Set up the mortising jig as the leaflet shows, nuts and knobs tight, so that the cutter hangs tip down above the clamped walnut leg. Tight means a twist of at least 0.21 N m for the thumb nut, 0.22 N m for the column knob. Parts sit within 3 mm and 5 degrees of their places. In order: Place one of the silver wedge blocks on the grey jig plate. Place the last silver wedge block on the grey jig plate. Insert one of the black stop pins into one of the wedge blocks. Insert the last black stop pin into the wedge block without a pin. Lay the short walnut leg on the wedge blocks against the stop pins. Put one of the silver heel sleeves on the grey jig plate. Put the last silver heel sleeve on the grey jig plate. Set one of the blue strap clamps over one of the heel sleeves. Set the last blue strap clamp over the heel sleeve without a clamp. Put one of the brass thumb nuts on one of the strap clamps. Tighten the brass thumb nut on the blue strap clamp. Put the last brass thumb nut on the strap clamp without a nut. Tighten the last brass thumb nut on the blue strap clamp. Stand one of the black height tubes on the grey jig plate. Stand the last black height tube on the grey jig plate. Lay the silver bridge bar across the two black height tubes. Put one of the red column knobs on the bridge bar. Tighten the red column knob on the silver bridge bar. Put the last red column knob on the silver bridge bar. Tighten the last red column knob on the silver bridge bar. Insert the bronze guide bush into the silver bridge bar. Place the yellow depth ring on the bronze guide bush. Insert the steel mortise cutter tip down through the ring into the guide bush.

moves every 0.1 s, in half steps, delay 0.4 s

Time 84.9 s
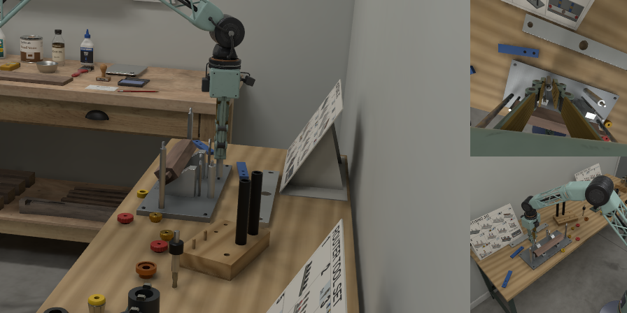C518 R497650737500600499507499400019e394513713

hold
R500502500499500502514
R500502500499500502513
hold
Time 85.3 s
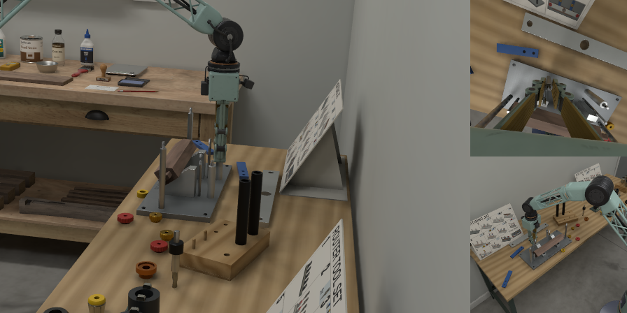C518 R497652736501600499507499400019e395513713

hold
R500500500
hold
R500494500
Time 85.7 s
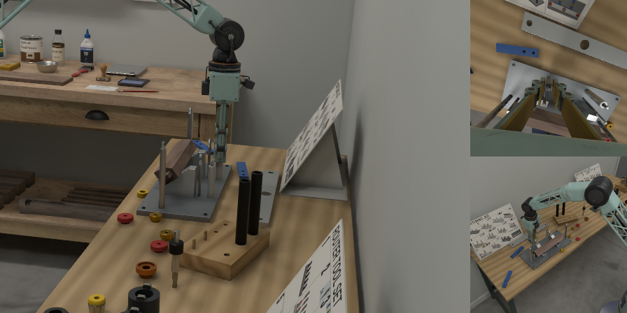C518 R497652736500600499507499400021e395513713

R500480500
R500458500
R502436501
R507428511
R515434529
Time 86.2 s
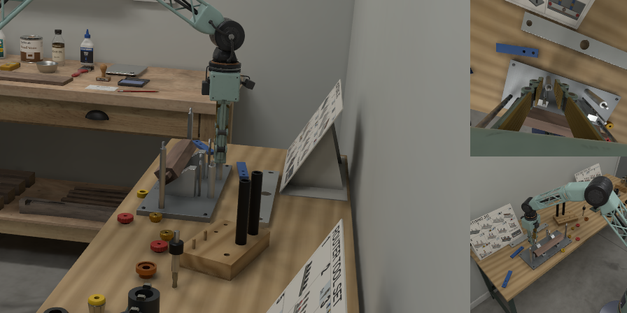C518 R497652736500600498507498400032e395513713

R530462551502500501540
R546496576502500501540
R556532589500500500540
R556556595500500500540
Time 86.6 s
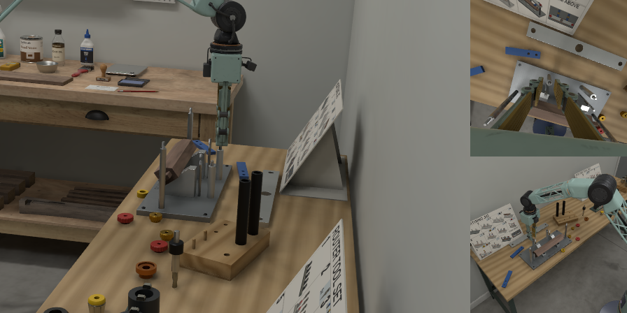C518 R498638738501600499507499400032e391510712

R549574581501500498540
R538592561503502497540
R522594536503500497540
R510582516503500497540
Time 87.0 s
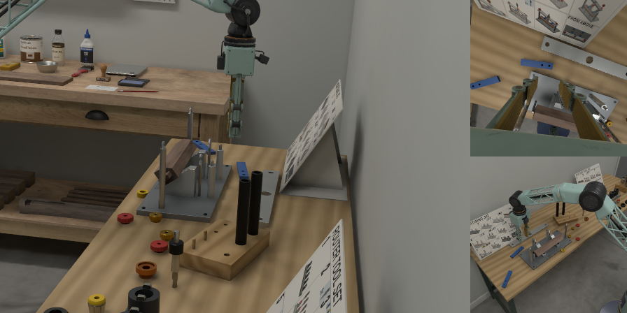C518 R508638755500600499507499400068e398518720

R503562505503500497540
R502540501
R500522500503500497500
hold
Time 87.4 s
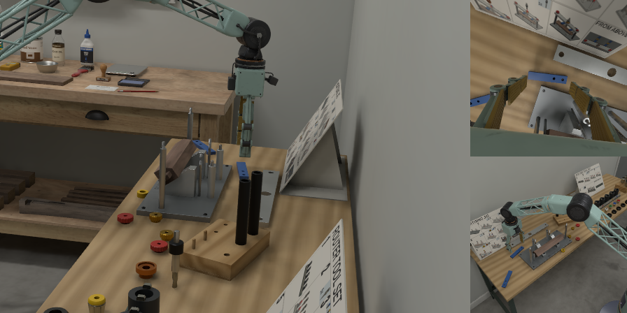C518 R515656766499600498506498400125e409535730

hold
hold
R502508501
R502520501
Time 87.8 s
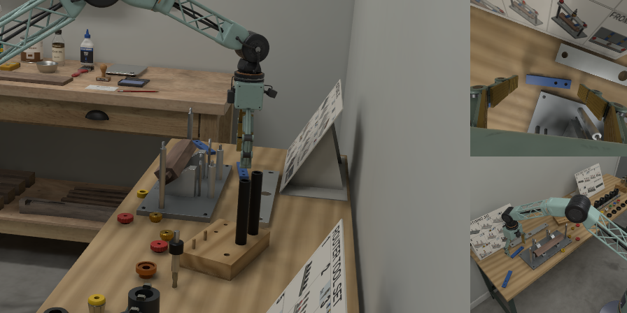C518 R515664766500600499506499400158e411538730

R502532501
R500534500
R500528500
R500518500
